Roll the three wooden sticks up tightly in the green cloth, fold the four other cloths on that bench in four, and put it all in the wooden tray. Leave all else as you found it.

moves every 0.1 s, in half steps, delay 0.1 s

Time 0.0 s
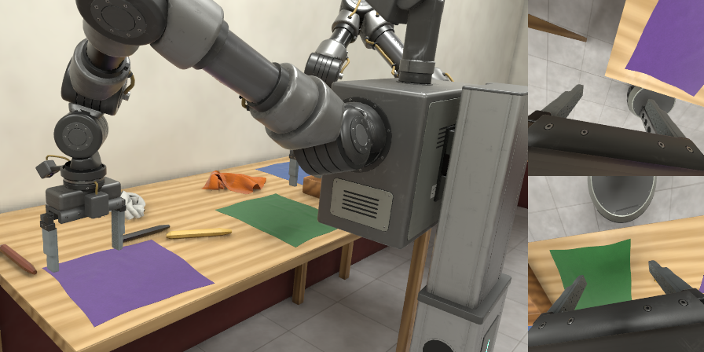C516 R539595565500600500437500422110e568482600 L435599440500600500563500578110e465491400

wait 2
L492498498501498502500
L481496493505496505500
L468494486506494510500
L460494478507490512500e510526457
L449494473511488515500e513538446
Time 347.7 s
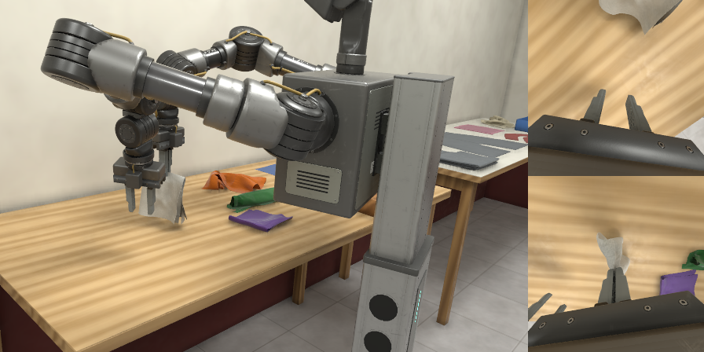C516 R443600575500600500546500589002e491513608 L437610529499598521599504487037e428516461

hold
hold
hold
hold
hold
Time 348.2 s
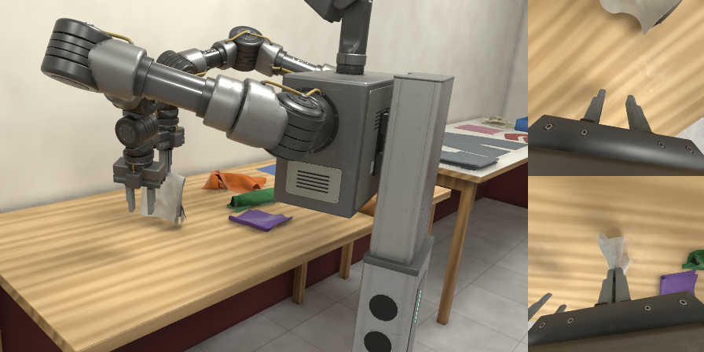C516 R443600575500600500546500589002e491513608 L437610529499598521599504487037e428516461

hold
hold
hold
hold
hold
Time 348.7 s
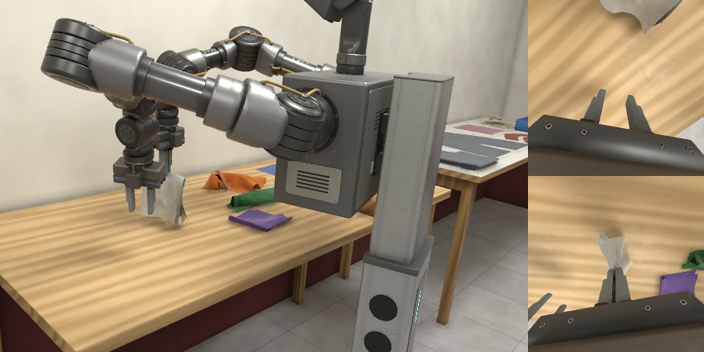C516 R443600575500600500546500589002e491513608 L437610529499598521599504487037e428516461

hold
hold
hold
hold
R500498500500496500500
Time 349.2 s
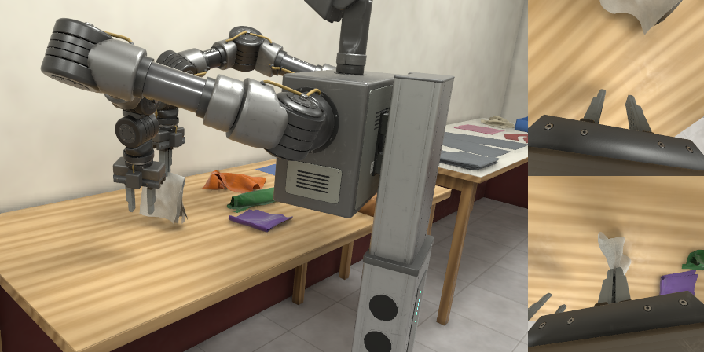C516 R443600575500600500546500589002e491513608 L437610529499598521599504487037e428516461

R500498502500494500500
R501498502500488500500
R503496505500482500500
R503494505500474500500
R501494504500472500500
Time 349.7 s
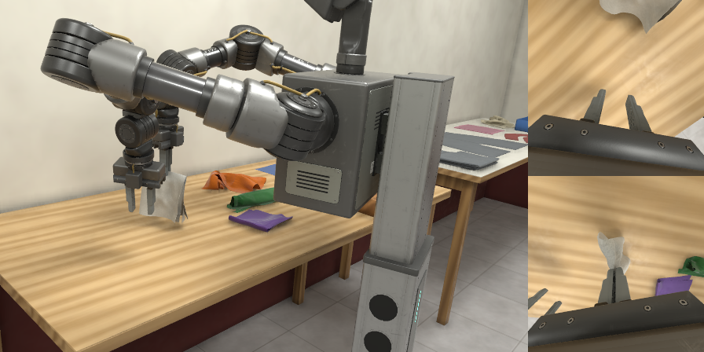C516 R443600576500600500537500593002e492512609 L437610529499598521599504487037e428516461

R501496504500470500500
R501496506500470500500
R502494507500470500500
R502494507500470500500
R503494505500472500500
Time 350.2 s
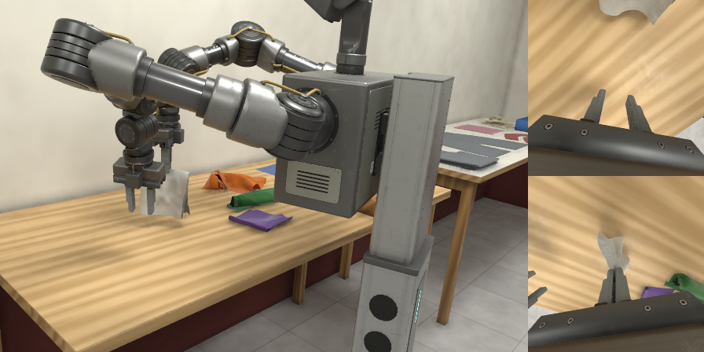C516 R443599577500600500511500599002e493509609 L437610529499598521599504487037e428516461

R501494504500472500500
R501494506500470500500
R501494506500470500500
R502496507500470500500
R502496507500472500500
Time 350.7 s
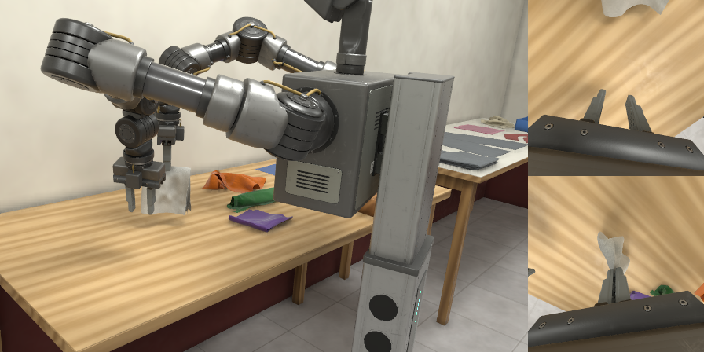C516 R443597579500600500483500599002e494506609 L437610529499598521599504487037e428516461

R502496507500472500500
R501496506500470500500
R501498506500470500500
R501500506500470500500
R503502505498470500500
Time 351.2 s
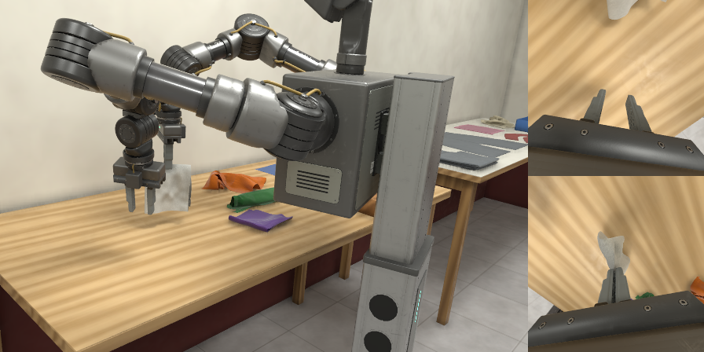C516 R444597580500600501461500592002e495505609 L437610529499598521599504487037e428516461

R503502505498470500500
R502502507500472500500
R500500508500472500500
R501500506500470500500
R501500506500470500500
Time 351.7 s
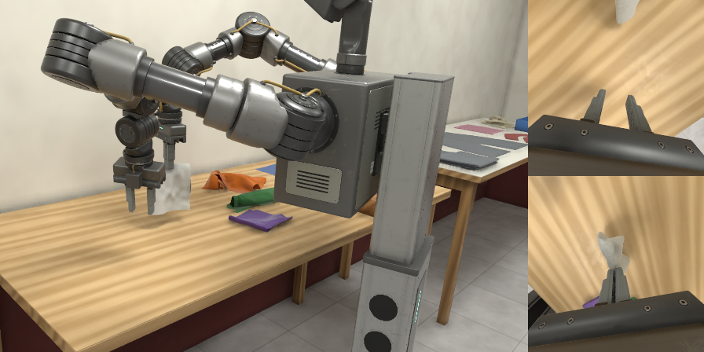C516 R444597582500600500436500577002e496503610 L437610529499598521599504487037e428516461

R501502506500470500500
R502502507500472500500
R502504507500472500500
R502508507500470502500e503492497
R505516503501470502500
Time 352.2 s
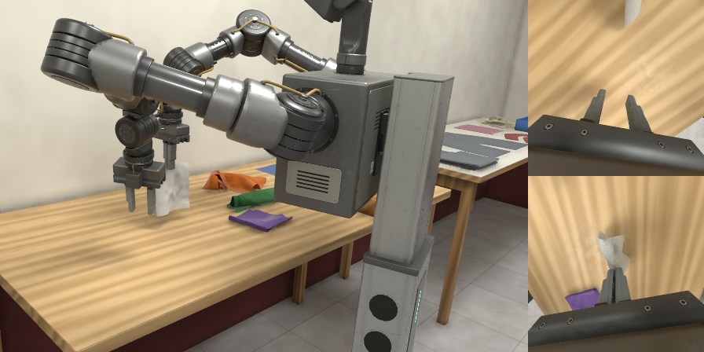C516 R444598583500600500420500560002e496502610 L437610529499598521599504487037e428516461

R510524500503474505500
R516530494504482509500
R523534491505490512500
R526534486507496514500
R529532484507500514500
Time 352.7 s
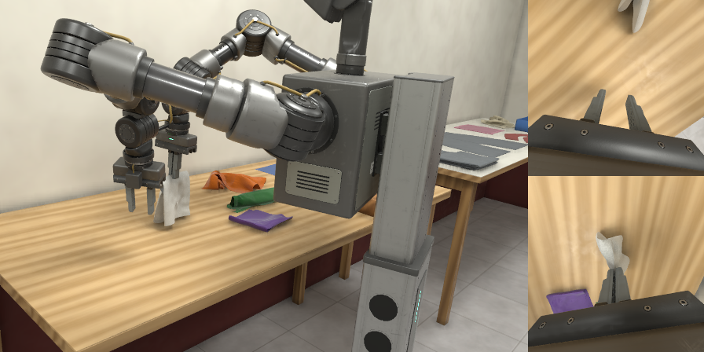C516 R448605582493600503411493546002e497502611 L437610529499598521599504487037e428516461

R529532482507500512500
R530532485507500512500
R530534487507500512500
R528532486505500512500
R528532486505500512500e487524493
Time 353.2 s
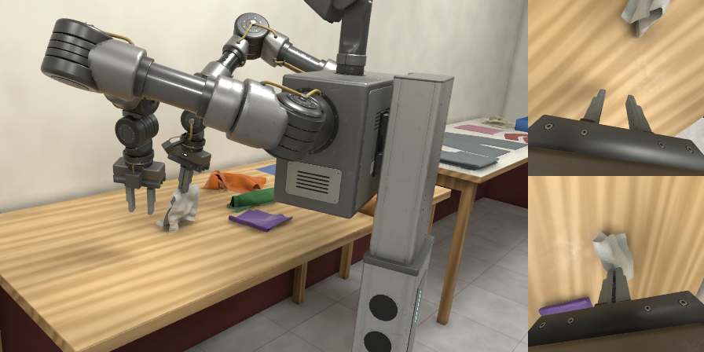C516 R456614578481598510413479545002e495505609 L437610529499598521599504487037e428516461

R529532484507500512500e484534496
R530534485507500512500e482536487
R529534484507500512500e482538487
R529532484507500512500e482544489
R531532483507500514500e481552487
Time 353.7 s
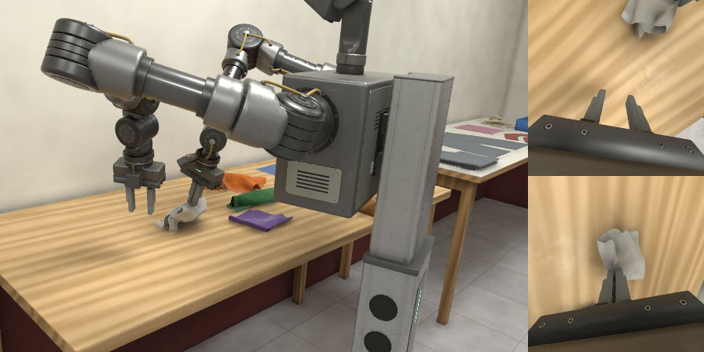C516 R462622575472595515416468544002e492512608 L437610529499598521599504487037e428516461

R530530485507500514500e481552477
R530530485507500514500e482544465
R530530485507500514500
R530528485509500515500
R531526483507500512500
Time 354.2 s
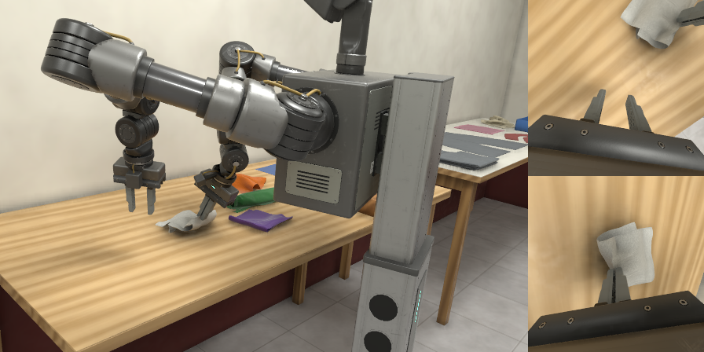C516 R470629571461590520420456541002e487524600 L437610529499598521599504487037e428516461

R529522484506500510500
R526518488506500508500e492530447
R518512492504500507500e495532462
R514508493e496530481
R507506496501500502500e498522493
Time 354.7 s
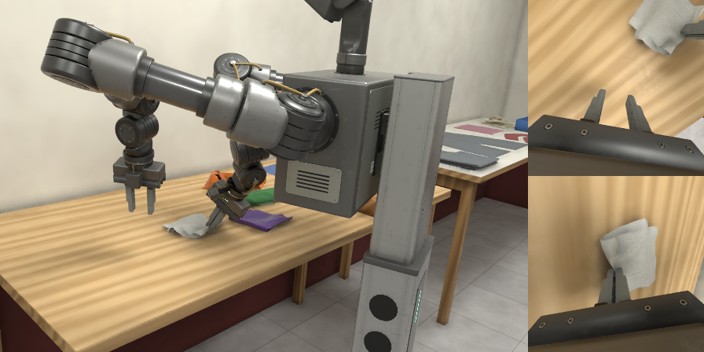C516 R476634568454585524424448539002e485531586 L437610529499598521599504487037e428516461

Re499514496
hold
hold
R502498500
hold
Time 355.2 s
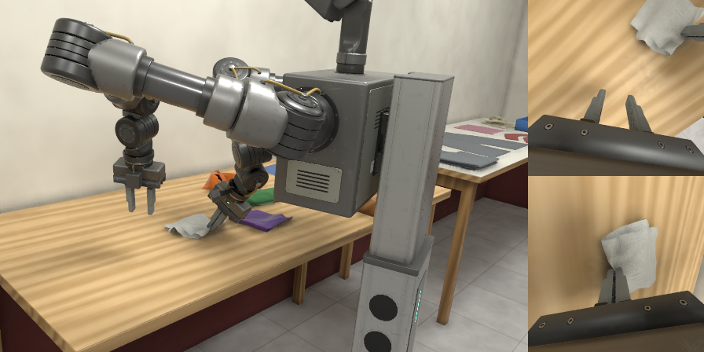C516 R476635567453585525425447539002e484534585 L437610529499598521599504487037e428516461

hold
R500500500
R500498500
R498496500498500500500
R498490501497500497500
R495482505498500493500
R492474506496500491500
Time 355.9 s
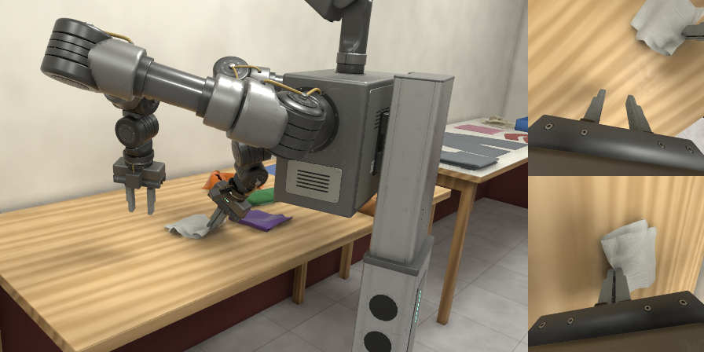C516 R476634567454585523424448539002e484533587 L437610529499598521599504487037e428516461

R488470505494500490500
R491468504493500488500
R493466504493500488500
R495464503493500488500e514460543
R500464502493500486500e517446531
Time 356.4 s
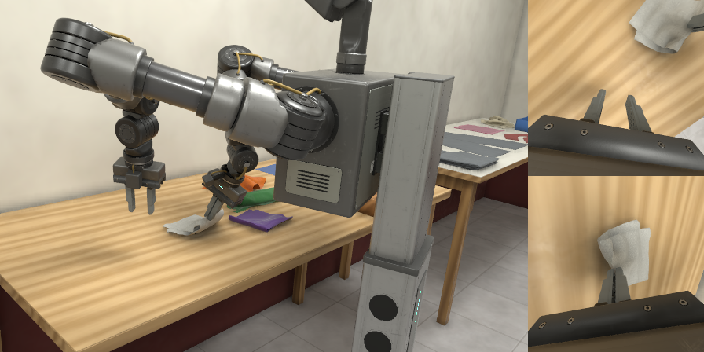C516 R474626568462590519420457542002e486525599 L437610529499598521599504487037e428516461

R505464497494500484500e517446523
R510466494492500484500e517458523
R516476492493500488500
R526496488496500493500
R528512486
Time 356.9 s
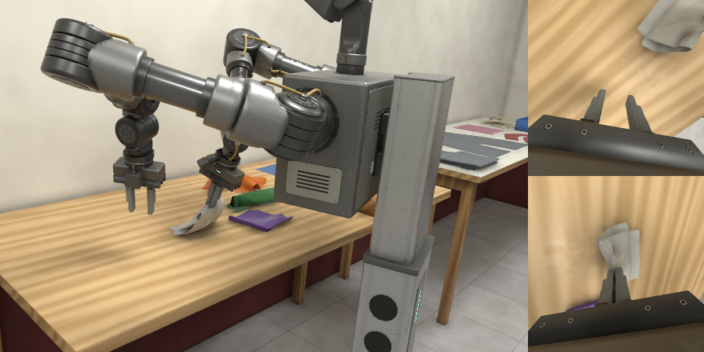C516 R476618568473595514415470544002e490514605 L437610529499598521599504487037e428516461

R526522486
R524526487501500502500
R523528489501500504500
R521528491503500505500
R519530490503500505500
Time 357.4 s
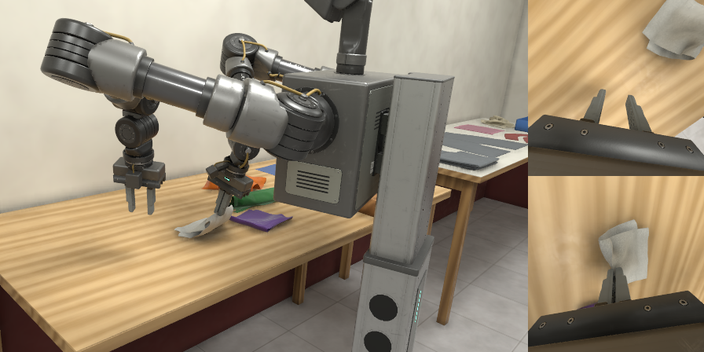C516 R483624564473595514415469544002e487520598 L437610529499598521599504487037e428516461

R517530490503500505500
R517528490503500505500
R519528490503500505500
R519526490502500507500
R516522494502500507500
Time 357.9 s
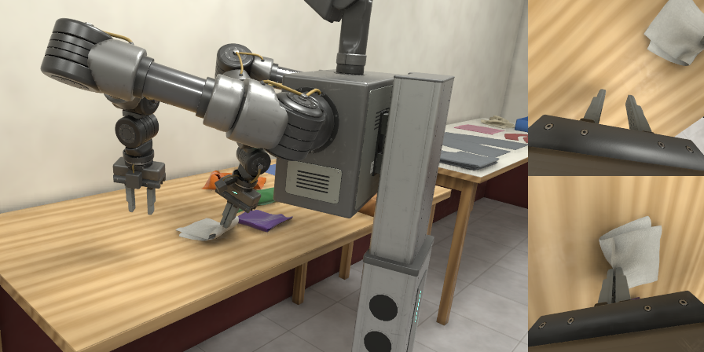C516 R487630562469594516417465543002e485526590 L437610529499598521599504487037e428516461

R514516493503500505500e495536478
R509512496e497540497
R507508496e498534501
R504504499501500502500e498520500
Re499508496 Le500494502
